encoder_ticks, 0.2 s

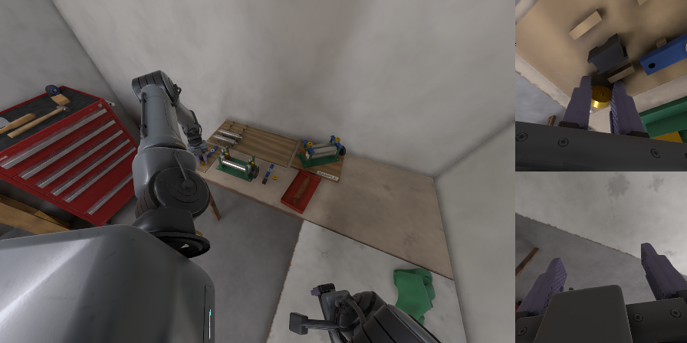R joints 135 0 -119 122 -43 25 -149, 320 24 243, 0 0 -100, 0 -100 0, 94. L joints 50 108 -132 70 -13 43 -7, -42 751 18, 5 -20 -98, 98 20 1, 26. Torso joints 644. Base. Head 82 52. Camera 171 74 755, 9 61 -79, 99 -14 0
3579,2044,695,3432,1557,2327,348,94,2615,3281,552,2845,1905,2542,1965,26,644,0,0,2048,2977,2642

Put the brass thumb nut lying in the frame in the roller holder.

3579,2045,695,3433,1557,2327,349,94,2615,3282,548,2845,1905,2541,1965,0,644,0,0,2048,2976,2642
